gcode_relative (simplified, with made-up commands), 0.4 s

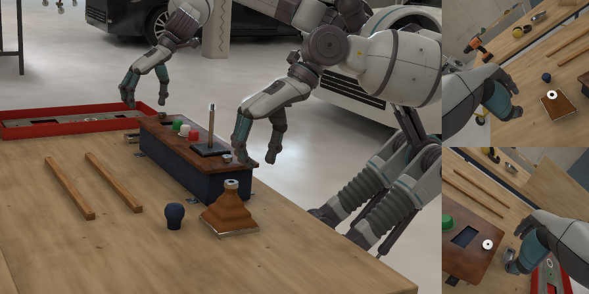R 748 -102 137, 1 0 -100, 98 19 1, 75, tips 21 9 153, 30 105 154, 5 105 154. L 654 595 198, 1 0 -100, -98 -19 -1, 34, tips 21 -30 154, 30 -85 155, 6 -85 154. Base. Camera 1107 1713 606, -30 -90 -31, -95 30 6

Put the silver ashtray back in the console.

T1 G91 G1 X8.3 Y-27.0 Z-45.1 A0.0 B0.0 C0.0 S80.7
T1 M100 (thumb) -0.1 1.5 0.0
